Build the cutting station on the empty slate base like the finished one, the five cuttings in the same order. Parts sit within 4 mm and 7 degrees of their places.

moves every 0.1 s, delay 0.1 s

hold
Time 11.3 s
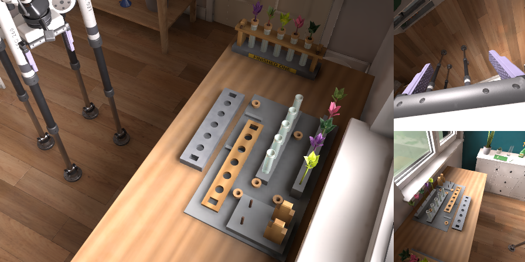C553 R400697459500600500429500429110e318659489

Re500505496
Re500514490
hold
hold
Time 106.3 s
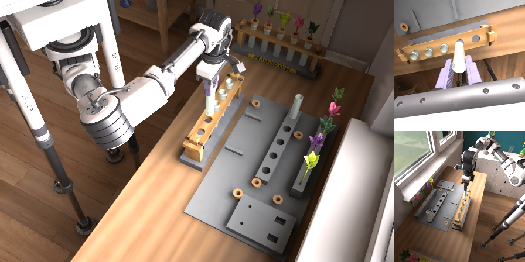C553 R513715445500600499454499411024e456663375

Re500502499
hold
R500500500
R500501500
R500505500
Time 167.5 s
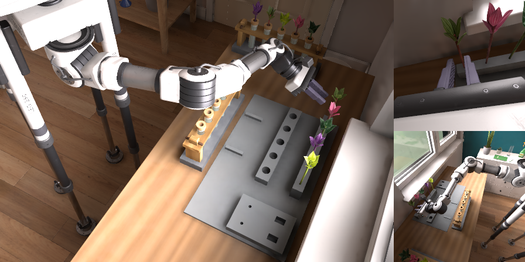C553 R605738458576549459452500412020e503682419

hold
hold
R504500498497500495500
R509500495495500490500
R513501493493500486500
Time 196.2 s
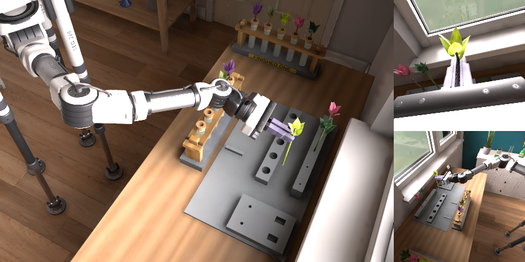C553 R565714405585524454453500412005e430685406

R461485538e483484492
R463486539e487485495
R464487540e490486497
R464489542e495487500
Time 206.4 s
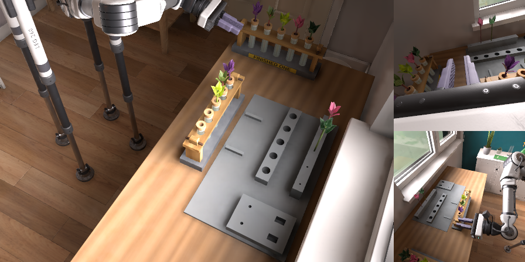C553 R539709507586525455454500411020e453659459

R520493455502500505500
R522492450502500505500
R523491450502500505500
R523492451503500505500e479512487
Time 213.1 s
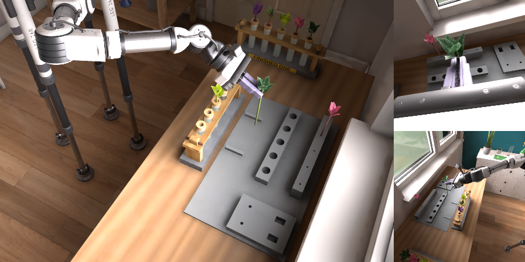C553 R545705434577550459453500412005e414667442

R450491497e448508499
R452491496500499501500e449504503
R453491497e452496509
R456492498e453494512
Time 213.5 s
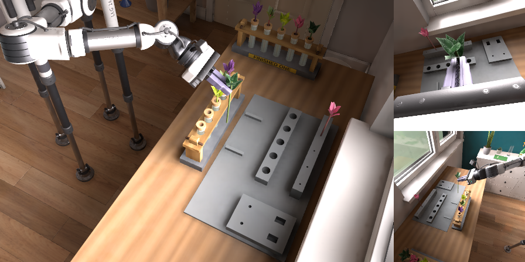C553 R523701433576550460454499411005e392668442

R460494497e457496513
R470498497e468498511
R481502498
R492503499
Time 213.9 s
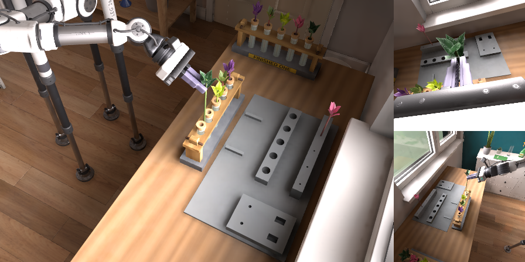C553 R508699432577550460454499411005e374666448

hold
hold
R499505501
R498510501
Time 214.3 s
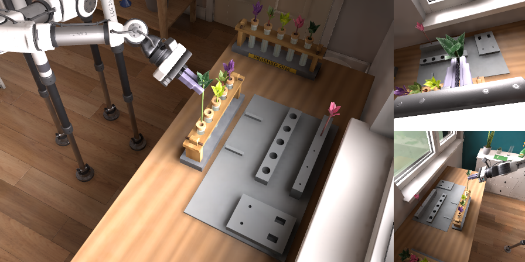C553 R507700432576550460454499411005e372666448

R499513500
R500513500
R500515500
R500518500e500510497
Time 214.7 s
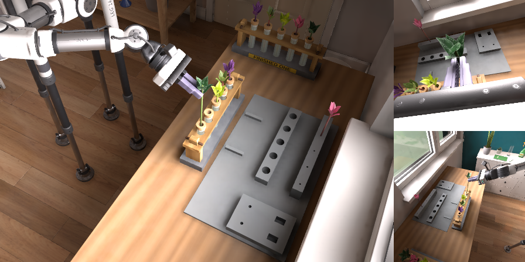C553 R506706432576550460454499411005e372670447

R500525500
R500533500
R501538500
R501539500e501532494
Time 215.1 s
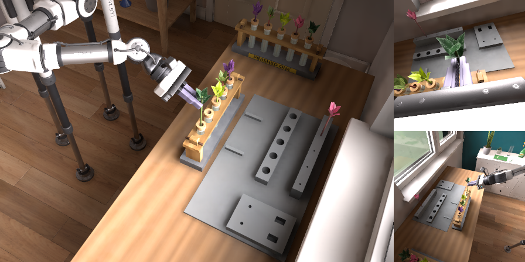C553 R506718432576550460454499411005e372679445

R500532500e502524497
R499524500e501520499
R499518500e500515499
R500512500
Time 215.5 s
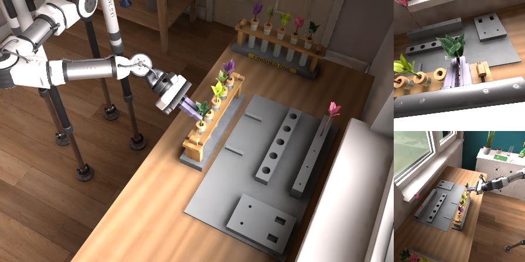C553 R506730432577550460454499411005e373690443

hold
R500503500
hold
hold
R500503500
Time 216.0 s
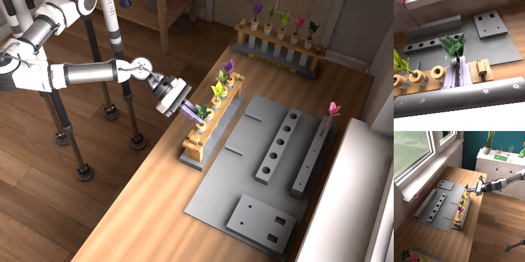C553 R506733432576550460454499411005e373693443

R500507500
R500507500
R500504500500500500515
R500502500
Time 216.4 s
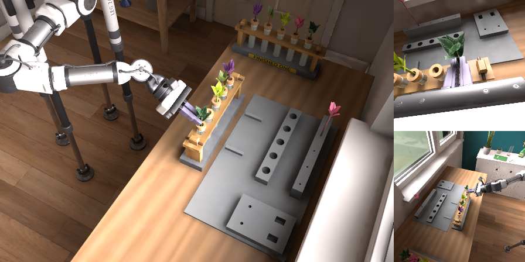C553 R506735432576551460454500411005e373695443

hold
hold
hold
hold
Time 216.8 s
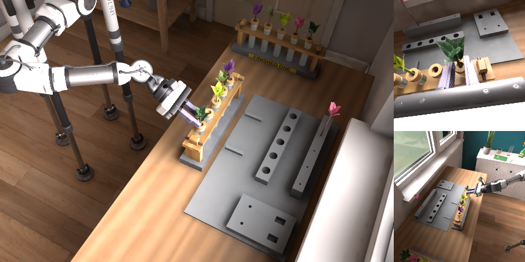C553 R506736432576550460454499411020e373696443

hold
hold
Re500490499
Re503474498
Re507463499
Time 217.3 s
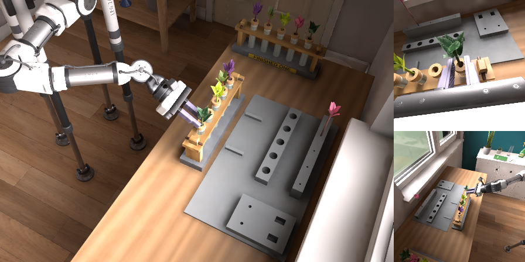C553 R506736432577550460454500411020e373694443

Re510459500
Re510461501
Re511462502
Re514464504
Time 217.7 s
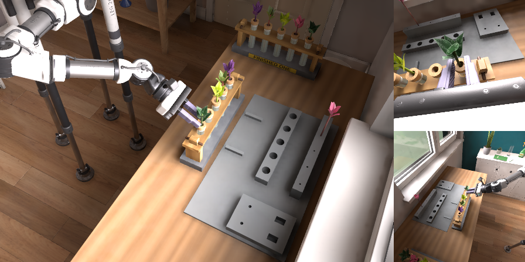C553 R506736432577550460454500411020e377678443

R500501500e515465505
Re513471505
hold
hold
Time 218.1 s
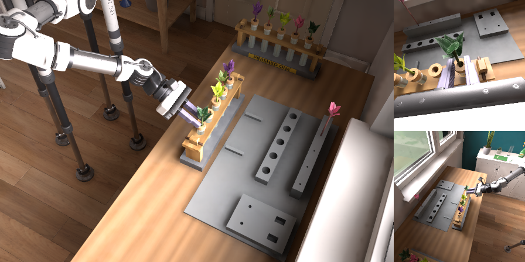C553 R506736432577550460454499411020e382664445

hold
R491499505
R480495510500500500480e476504506
R470487515e461505511
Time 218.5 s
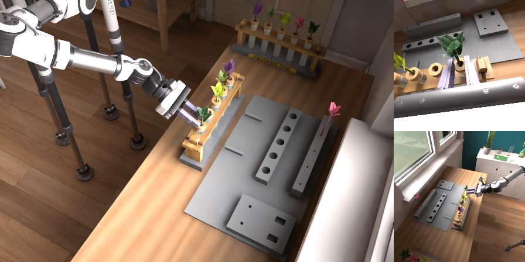C553 R506736432577550460454500411020e381663446

R465478517e454502518
R471464515e458493523
R484454511e469486522
R502455509e489490510
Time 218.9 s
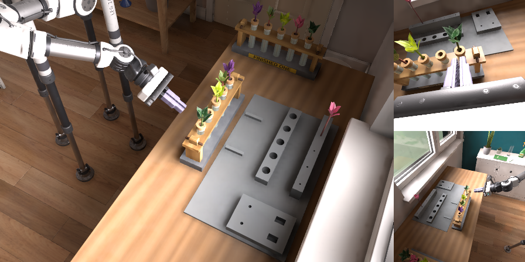C553 R492726440577550460454500411000e364663453

R518462508e508503494
R536475507e530512479
R549486507
R555491508e559512473
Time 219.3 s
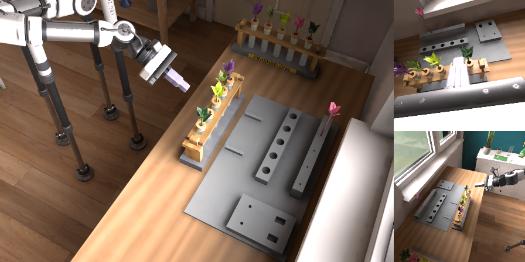C553 R498710443576550460454500411000e366662452

R554492508500501500520e560516477
R553493509e560510484
R554493509e559500492
R554492509e558497498
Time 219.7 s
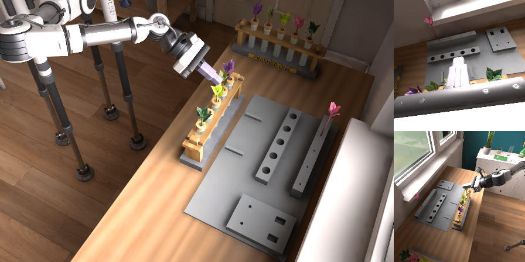C553 R522706446576551460453500412000e392667442

R554492509e556498502
R554492509e554499505
R553494508e553501508
R553501506500501499500e551505510
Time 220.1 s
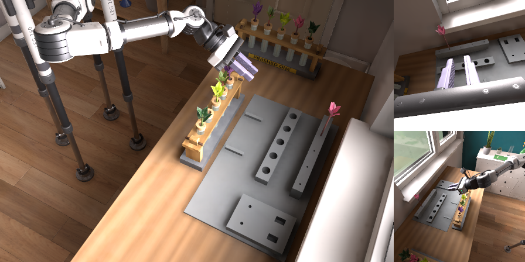C553 R546703450576551459453500412020e417666442

R552508503e549510512
R549517500e544516512
R545524497e541521512
R541531494e535525511
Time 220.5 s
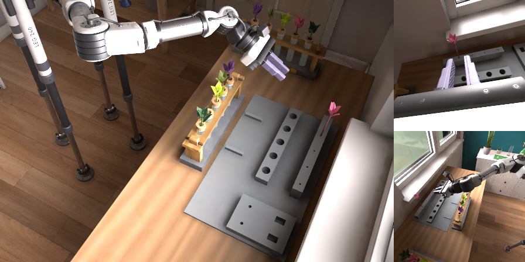C553 R568707452576551459452500412020e439670447

R537536492e530526511
R532539490e526527511
R529540489e524527512
R526542488e521530512
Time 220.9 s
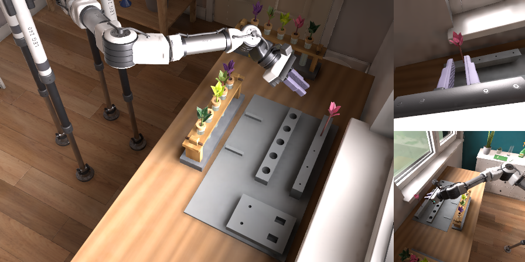C553 R585721449576551459452500412020e454681452

R523541488e521529513
R519530488e516521512
R515517490e514511511
R508507494e506505506
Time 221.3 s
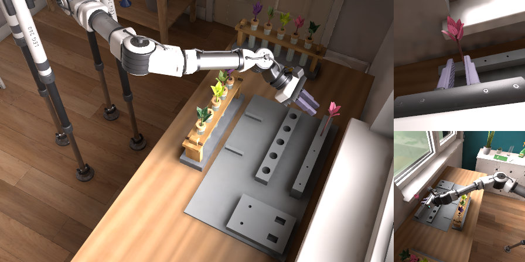C553 R595737444576551459452500412020e463692458

R502501497
hold
hold
R507500496
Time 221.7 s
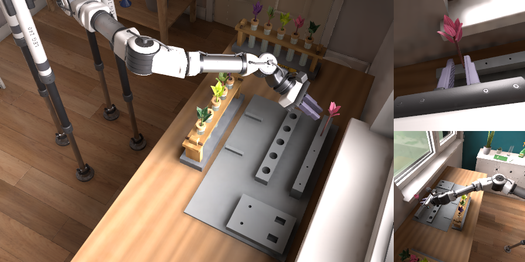C553 R597739443576550459452500412020e465693460

R515499492
R517500491
R514500492
R508500496
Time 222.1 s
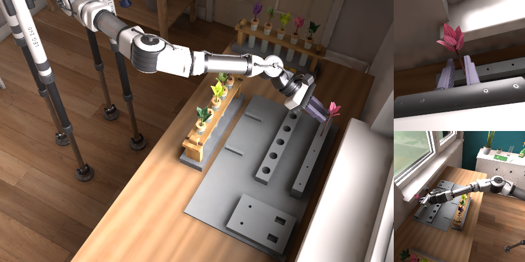C553 R602739440576550459452500412020e469694464

hold
R500500500
R500500499500500500487
hold
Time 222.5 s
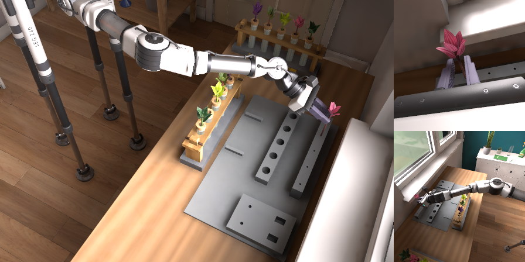C553 R604739439576550459452500412020e471695466

hold
hold
hold
hold
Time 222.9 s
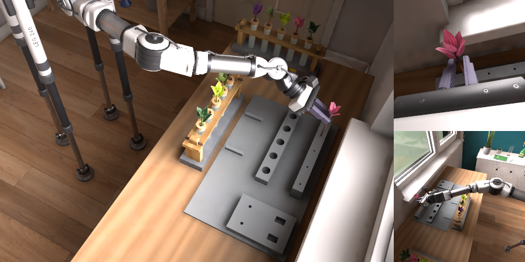C553 R604739439576550459452500412009e471695466

hold
hold
R500491500
R500481500
R499473500
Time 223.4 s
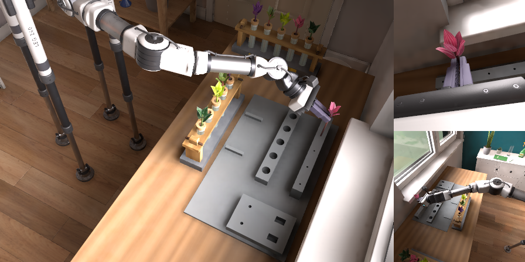C553 R605738439576550459452500412005e471694466

R499470501
R500472501
R500480500
R500489500
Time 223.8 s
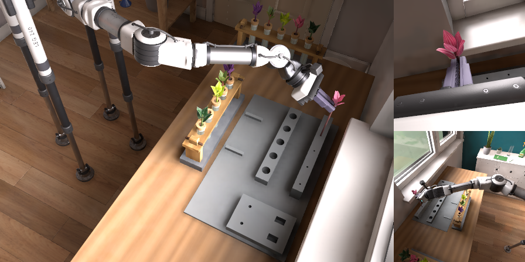C553 R604727439576550459452500412005e470689465

hold
hold
R494493502
R485485506
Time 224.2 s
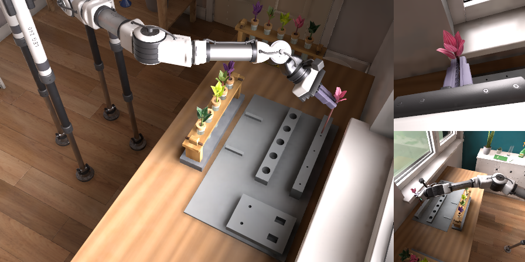C553 R604723439576550459452500412005e470687465

R474476508
R465471509
R460470507
R457471505e460477479
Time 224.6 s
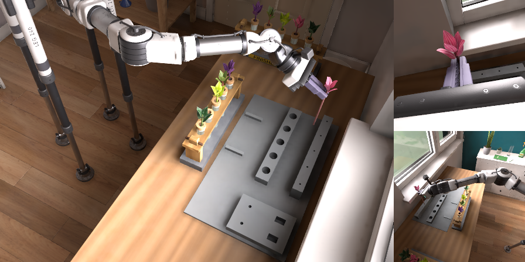C553 R594714442576550459452500412004e460681457

R455472503e459476482
R454473502e458478484
R454473501e457479486
R454475500e456479489
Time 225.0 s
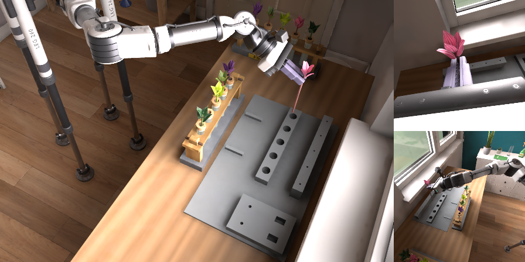C553 R575701444576550459452500412004e442672448

R454476499500499500500e456484490
R453476500e457497489
R453475499e457502490
R454475498e457495495
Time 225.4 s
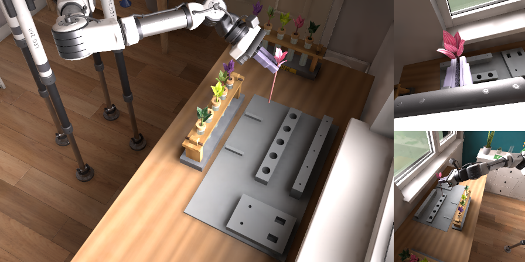C553 R557692444577550459453500412005e423666444

R453475499e455490499
R452477500e454490502
R452484499e452495503
R452494499500499501500e452502503
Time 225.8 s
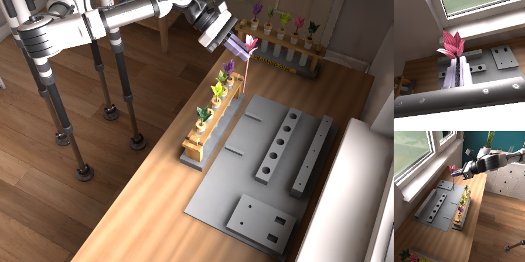C553 R534680444577550459453500412005e403663443

R458512499e456511502
R466528499e464520500
R478540499501500500500e476524498
R489543499e486524496
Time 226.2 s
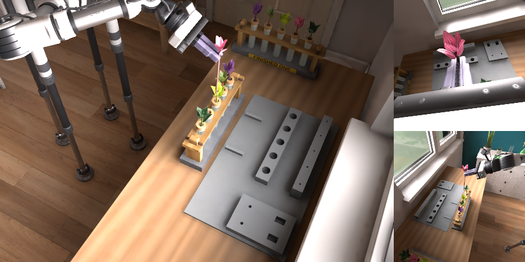C553 R517682444577550460454500411005e385667444

R496536500e495521496
R499525500e498515497
R499513500
hold
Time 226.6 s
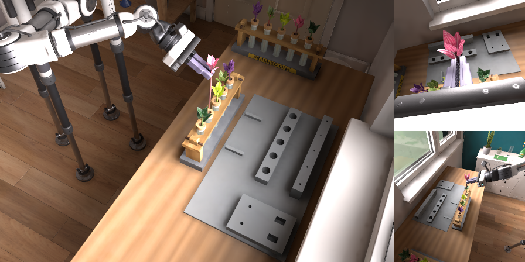C553 R513699444577550460454500411005e381676442

R500500500
hold
hold
R500504500
R500509499
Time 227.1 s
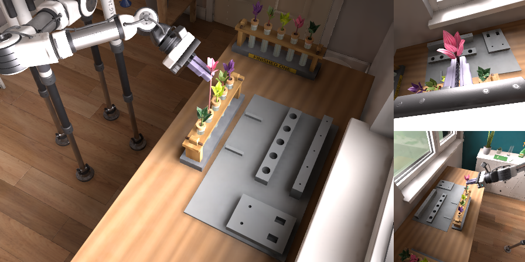C553 R512700444577550460454500411005e381677442

R500513499
R500514500
R500515501
R500518500e499510498
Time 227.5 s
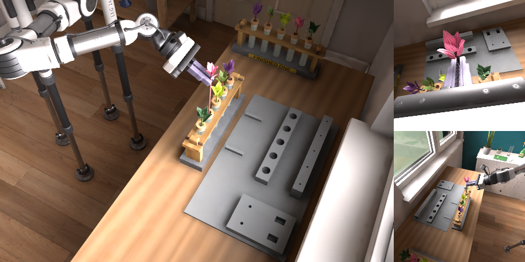C553 R512705444577550460454500411005e381681442

R500526500e500515498
R500534500e501521498
R500538500
R500537500
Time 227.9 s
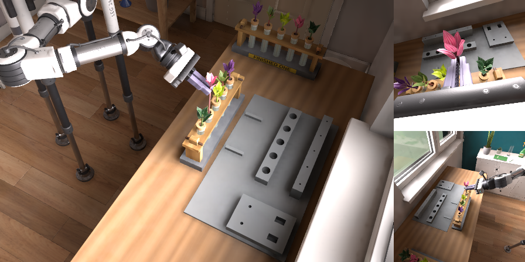C553 R512716444577550460454500411005e381687441

R500531500
R500524501e499517500
R500517500e499509500
R500512500
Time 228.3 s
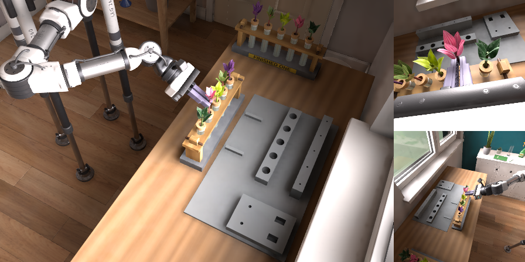C553 R512730444577550460454500411005e381698441

R500506500
hold
R500500500
hold
R500501500
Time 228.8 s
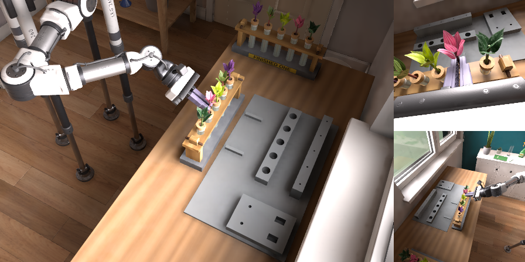C553 R512733444577550460454500411005e382700441

R500503500
R499506501
R499506500
R500505500500500500515
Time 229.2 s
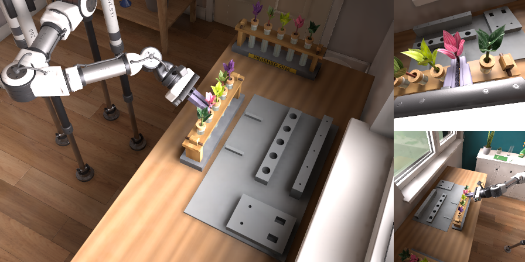C553 R512734444577550460454500411005e381701441

hold
hold
hold
hold
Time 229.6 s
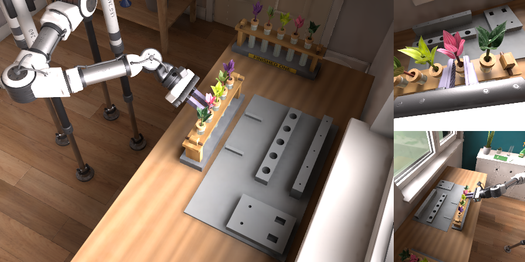C553 R512736444577550460454500411020e381703441

hold
hold
hold
hold
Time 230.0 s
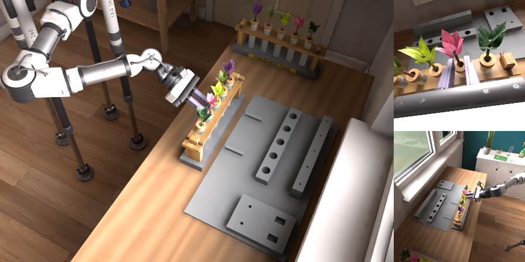C553 R512736444577550460454500411020e381702441

R491498505
R480495510
R468489515e470491509
R463482518500500500520e467484512
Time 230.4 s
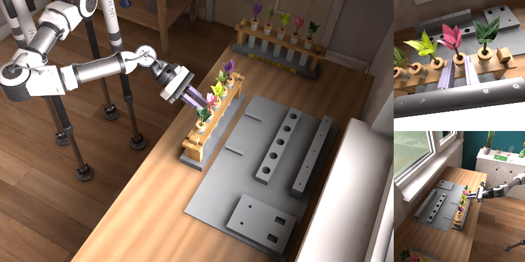C553 R508735447577550460454500411020e378702442

R472473510e472476510
R488466499
R506465492500500501500
R517467489501500502500e517467495
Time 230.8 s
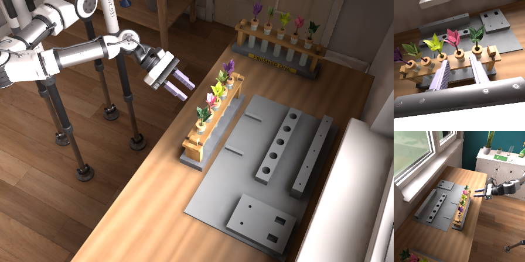C553 R497722450577551460454500411039e366693446

R513473497501500502500e516470497
R503480507
R499489508500500501500
hold
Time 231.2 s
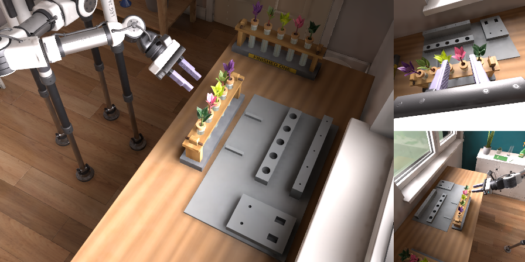C553 R501711450575553461454500411040e371681445

hold
hold
hold
hold
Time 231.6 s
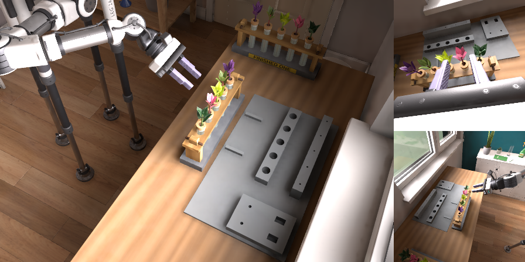C553 R501711450575553460454500411040e372680445

hold
hold
hold
hold
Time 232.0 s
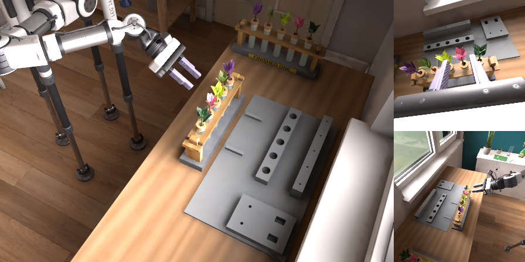C553 R501711450575553461454500411040e372680445

done
